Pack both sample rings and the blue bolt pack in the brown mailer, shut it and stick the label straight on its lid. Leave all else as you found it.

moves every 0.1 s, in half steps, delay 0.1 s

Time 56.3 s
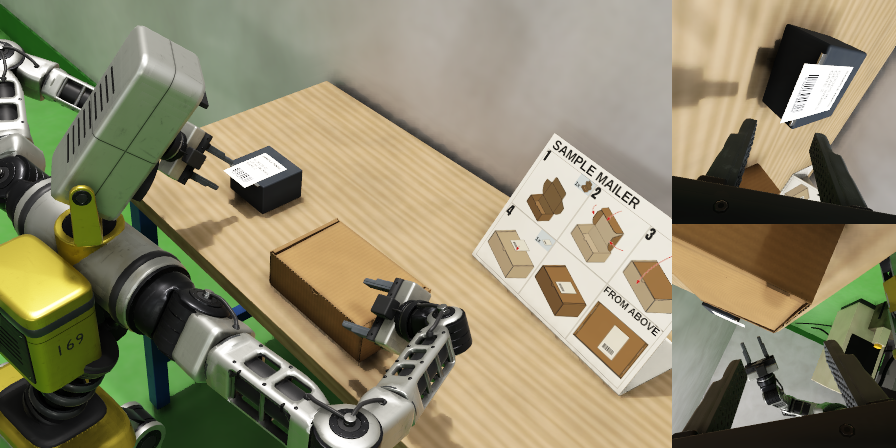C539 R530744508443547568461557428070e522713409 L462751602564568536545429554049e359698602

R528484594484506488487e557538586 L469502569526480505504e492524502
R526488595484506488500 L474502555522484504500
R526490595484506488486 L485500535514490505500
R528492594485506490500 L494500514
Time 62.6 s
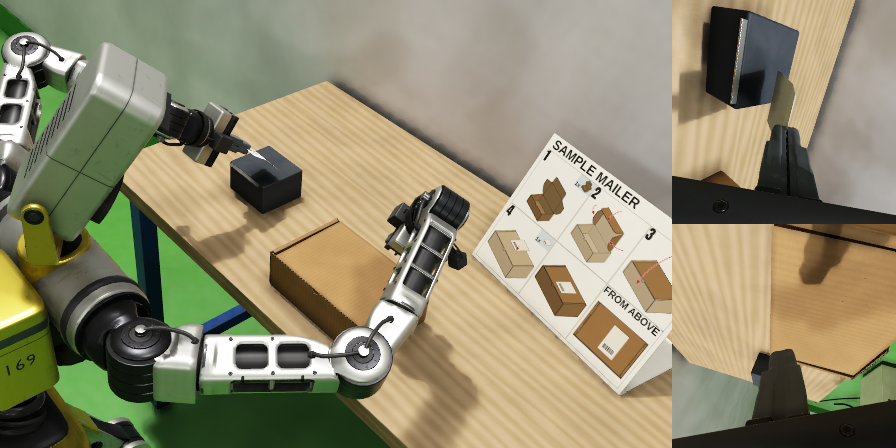C539 R544736538474579555452539421000e527717447 L476735600560560553545420540000e378690597

L565496418e599474475
L567496418500502500500e597478469
L567496418e595482462
L565496418e592486456
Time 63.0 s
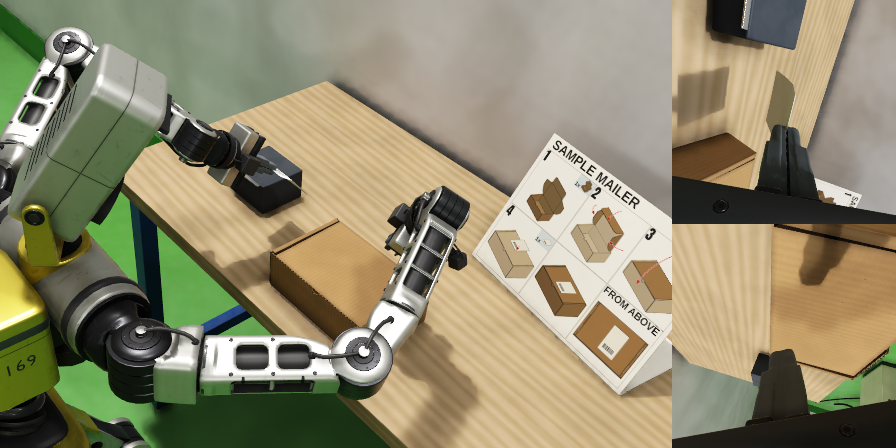C539 R544736538473579555452539421000e527717447 L490734583560561553546420540000e399684592

L565496418e588490451
L565496418499502498500e585494446
L565496418e579498441
L565498418
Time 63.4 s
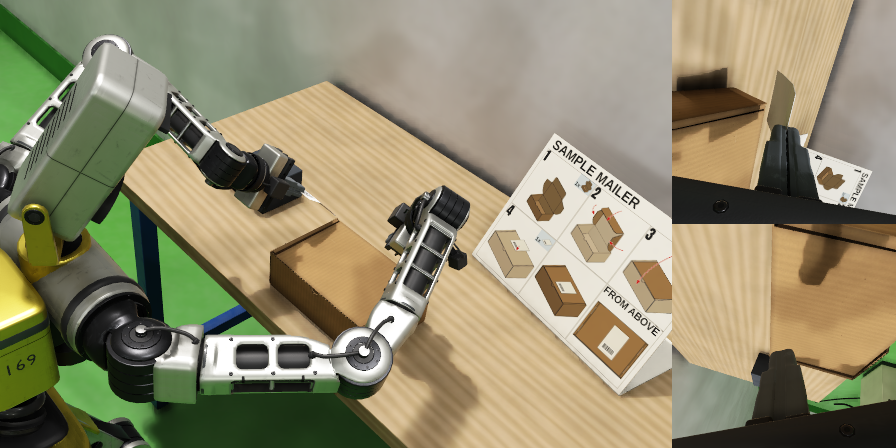C539 R544736538474579555452539421000e527717447 L505733565560560552546420540000e419682581

L565498418
L562500417
L561504419
L558510424500502500500
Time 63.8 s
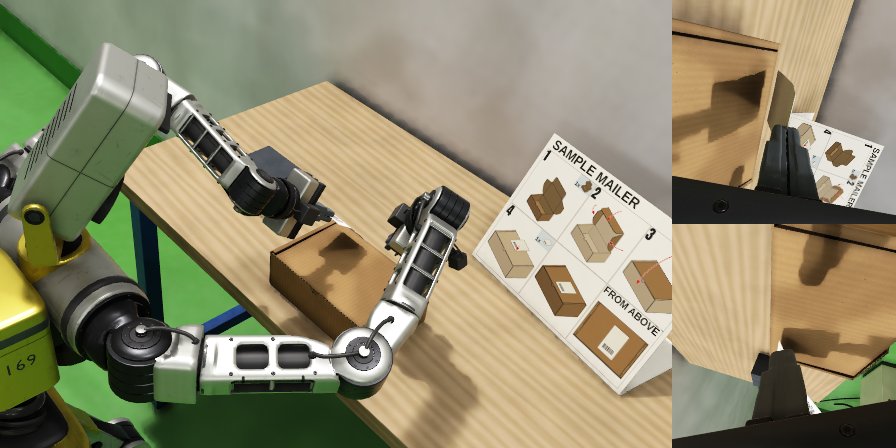C539 R544736538473579555452539421000e527717447 L518733547560560552546420540000e434683566

L547510437
L533506454
L516502475
L506500492
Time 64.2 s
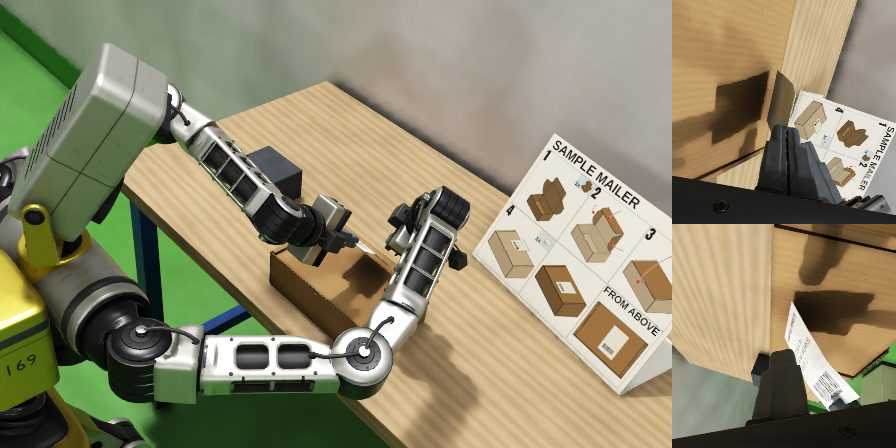C539 R544736538473579555452539421000e527717447 L529735533560561552546421540000e444687553

hold
hold
L498518507502496499500
L497536511501492498500
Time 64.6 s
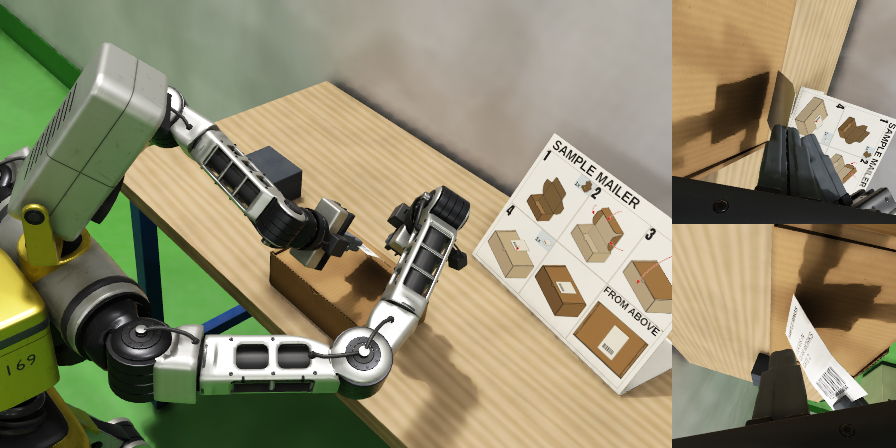C539 R544736538473579555452539421000e527717447 L529735532561560552546420539000e444687552

L490542501
R499504502 L483540490
R486524510500498500500 L479540485
R476548519500496500500 L484544486
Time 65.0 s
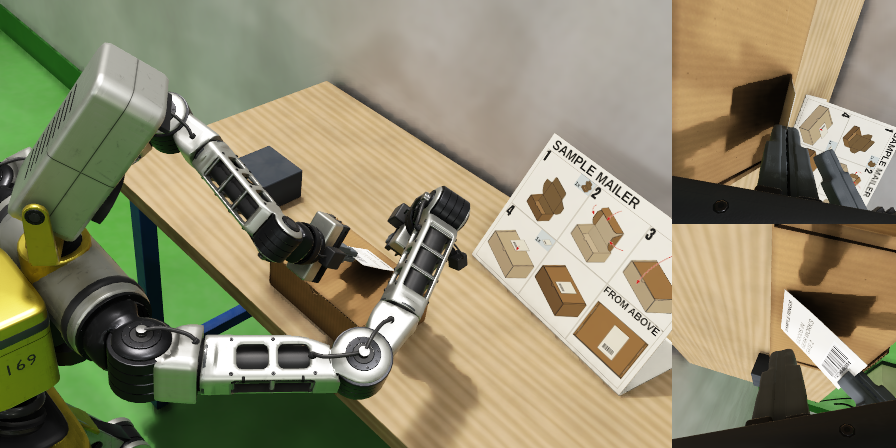C539 R544736538473579555452539421000e527717447 L527743532559559554544420541000e446691552

R471562524500494500500 L489542489
R471562524500494500500 L492538492
R478552517 L495522495
R488542508 L499508498
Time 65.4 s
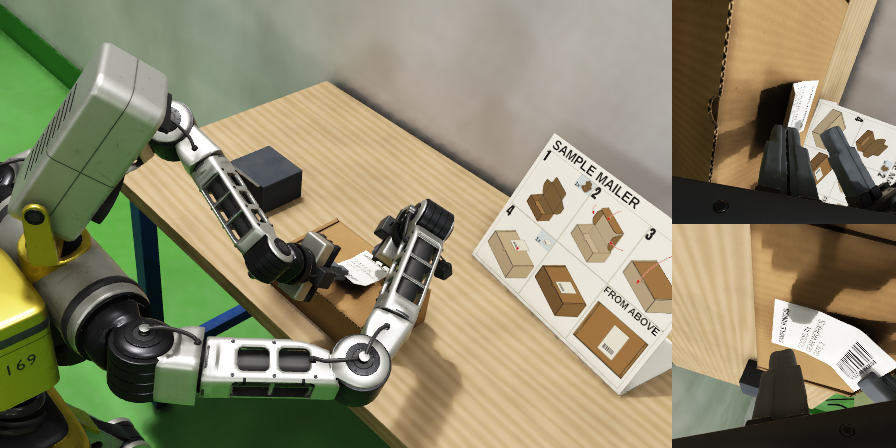C539 R539748543471579554455539420000e526723448 L524752530559559554544420540000e447694551

R496536501
R500534500
R500522500
hold
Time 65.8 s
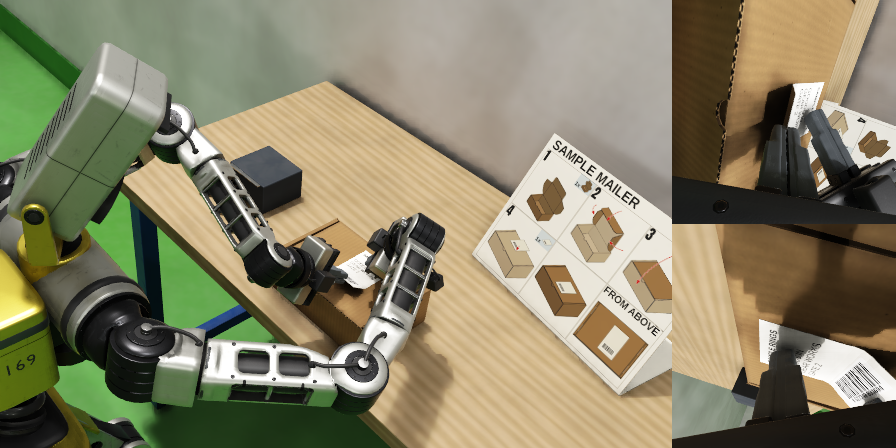C539 R537755544471578555456540420000e526726448 L524752530559559555543419540000e447695551

hold
hold
R500516500 L498500499499500502510
R500514500 L497500497497500503500
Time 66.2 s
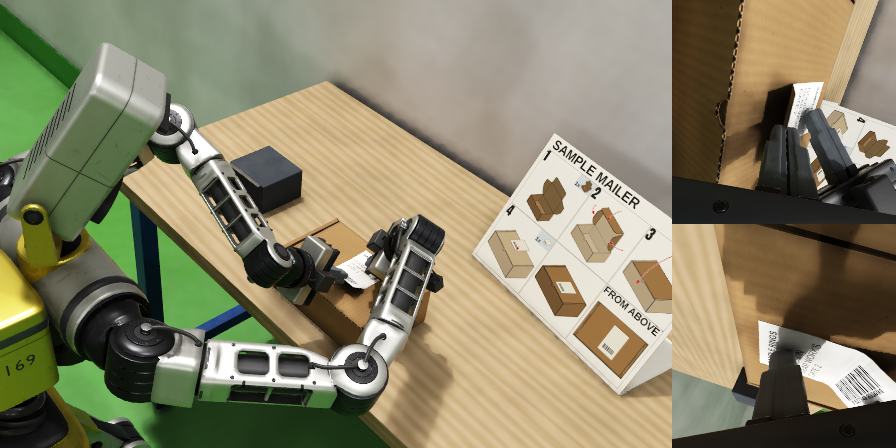C539 R537755544471578555456540420000e526726448 L524752530559559555543419540000e448695551

hold
L496496495
L484482486
L471470483501498502507
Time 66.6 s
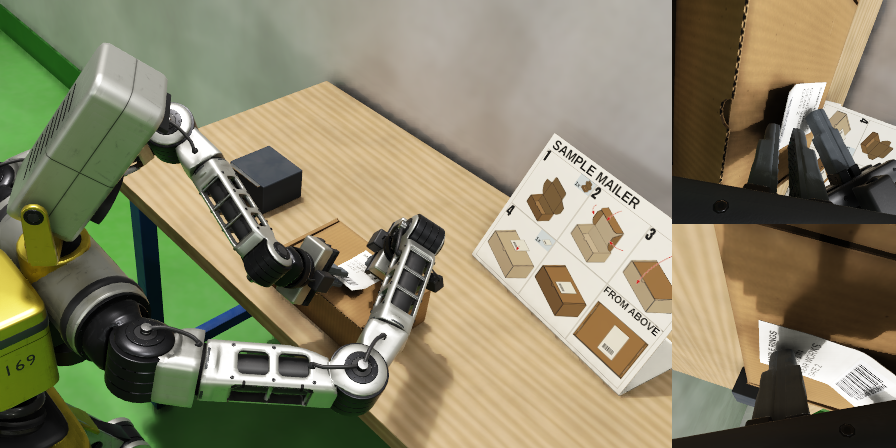C539 R537755544471578555456540420000e526726448 L524752529559561554544420541010e447695551

L457466510497498503500
R500512500 L448472545495500505508
R497498497 L443474572493500506500
R491484490 L443476578493500506507
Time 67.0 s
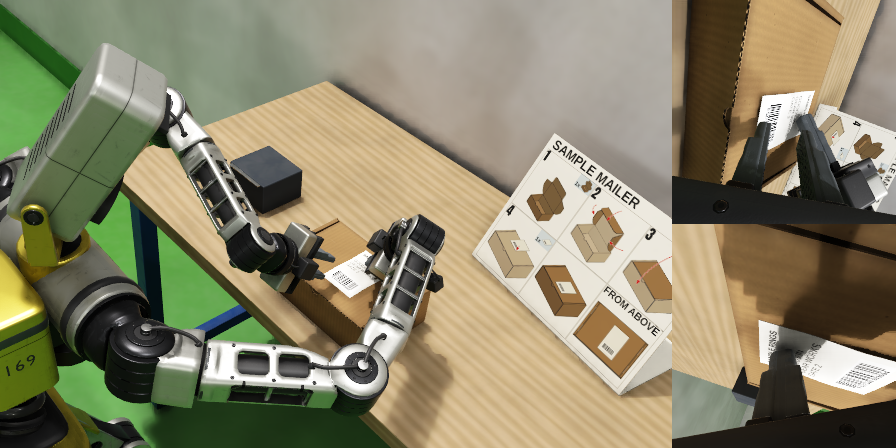C539 R537755544471578555456540420000e526726448 L515746531557563553546422543025e443689557

R472480474 L443476580494500508500e431472575
R459488464 L441476580494500508508
R469514471 L441476578494498508500
R486532487 L441476578494498508507
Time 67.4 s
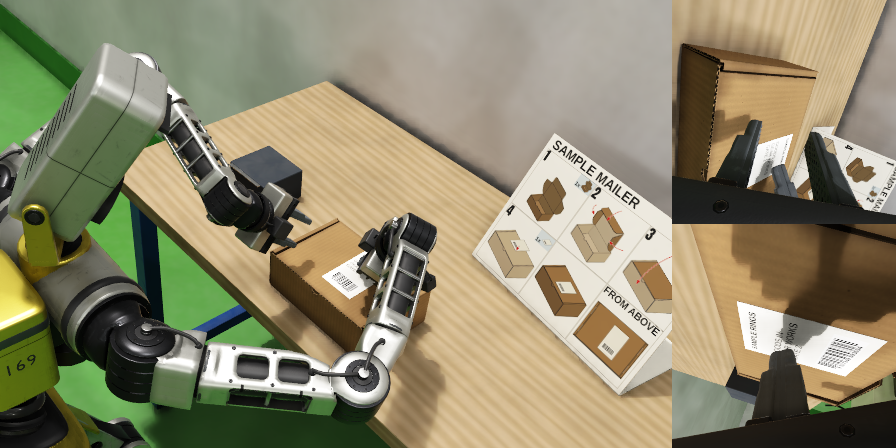C539 R532752539472579554456539420000e526726442 L502741548554568550550426546040e428683574

R497528497 L444478577496500507500
R498512499 L449478572495500505503
R495496495498498501500 L460484557495500505500
R487480489 L473490538
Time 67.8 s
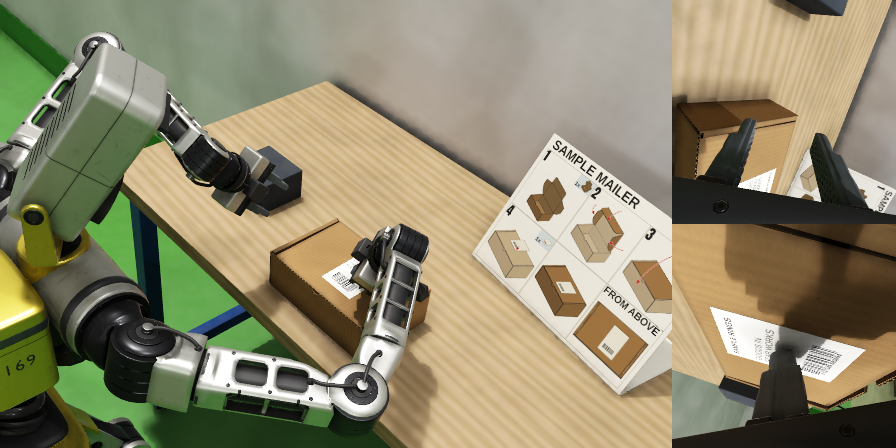C539 R530755538472578555456540420000e526727439 L490735564551572547553431549050e410682587

R472478472 L486494518499498502500
R461488463
R469516471
R486536487
